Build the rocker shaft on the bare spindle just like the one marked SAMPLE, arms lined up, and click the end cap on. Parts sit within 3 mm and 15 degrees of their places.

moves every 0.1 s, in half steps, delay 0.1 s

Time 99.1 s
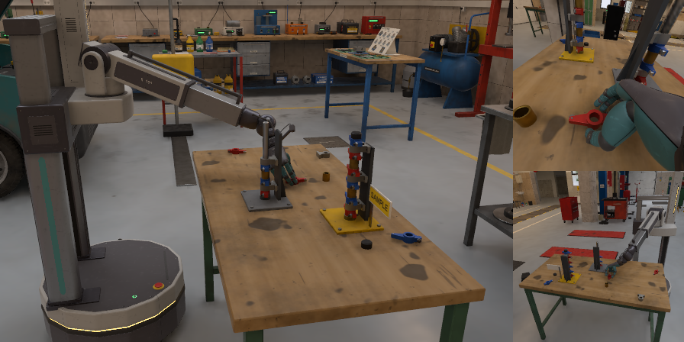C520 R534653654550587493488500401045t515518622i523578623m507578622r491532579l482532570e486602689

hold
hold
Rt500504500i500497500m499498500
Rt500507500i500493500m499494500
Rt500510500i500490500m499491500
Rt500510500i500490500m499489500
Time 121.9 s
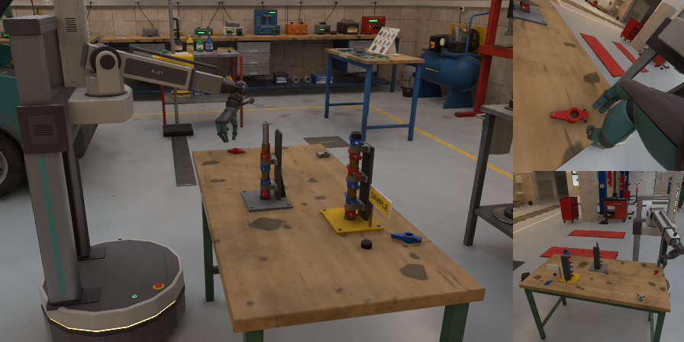C520 R471642750513598488433500426033t515524622i524572623m506572623r491531578l482532570e460586767

hold
R504502496t500498500i500502500m500502500
R518510481500496500500t500495500i500505500m500505500
R530518467500492500500t500494500i500506500m500506500
R533528465500492500500
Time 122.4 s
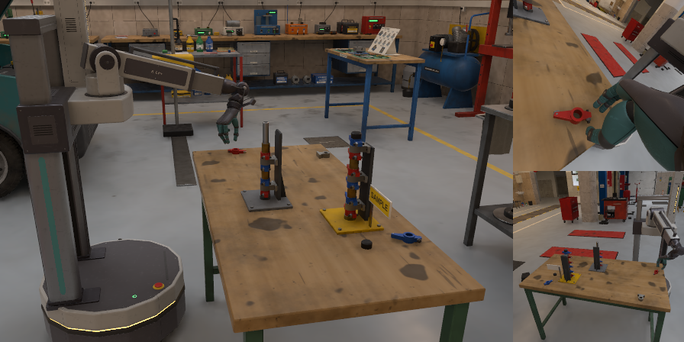C520 R473643748513598488434500425040t515520622i524575623m506575623r491531578l482532570e461587766

R530536467500494500500
R519538480
R507536490
R500522497
hold
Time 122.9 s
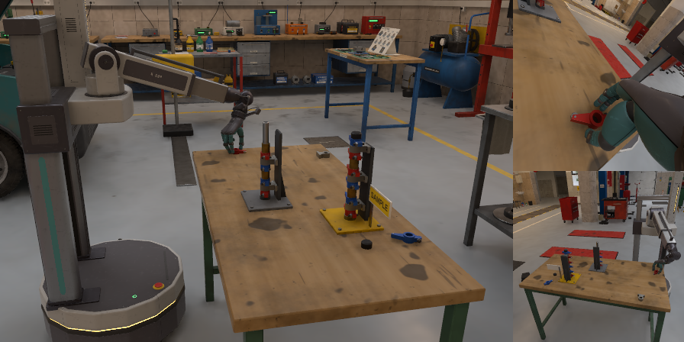C520 R478653742513598489437500423046t515517622i524578623m506578623r491531578l482532570e465595761

hold
Rt500503500i500498500m500498500
Rt500506500i500495500m500494500
Rt500509500i500492500m500491500
Rt500511500i500490500m500490500
Rt500510500i500489500m500494500
